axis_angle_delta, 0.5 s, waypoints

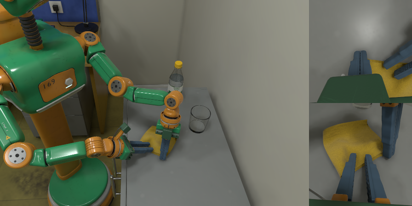R 438 127 19, 29 79 -54, 94 -34 1, 16. L 503 136 16, 14 -31 -94, -88 -48 3, 0. Camera 761 -264 738, -45 57 -69, 76 65 5

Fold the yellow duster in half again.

right position: -0.5 -0.1 -0.1; rotation: -0.01 0.06 1.00 0.1
left position: -0.2 -0.1 -0.1; rotation: 0.19 0.98 0.03 0.2
